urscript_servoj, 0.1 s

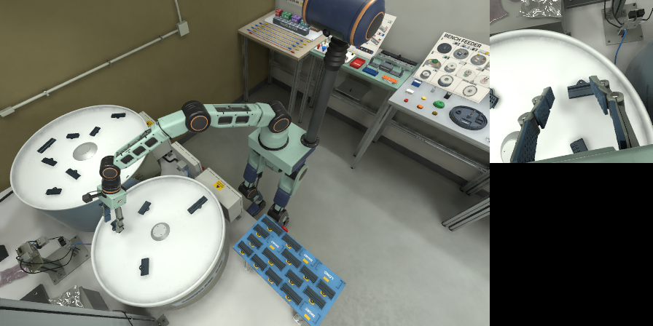R joints 24 62 8 48 10 46 -35, 793 -217 70, 47 7 -88, 14 -99 -1, 66. Torso joints 424. Base. Camera 657 446 1011, -40 -41 -82, -70 72 -3
servoj([0.4164, 1.0899, 0.1407, 0.8318, 0.1661, 0.8029, -0.6117])
rq_move(132)
set_torso([0.424])
set_base([0.000, 0.000, 0.0000])

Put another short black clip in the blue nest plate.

servoj([0.4151, 1.1134, 0.1220, 0.8054, 0.1720, 0.7700, -0.5662])
set_base([0.000, 0.000, 0.0001])
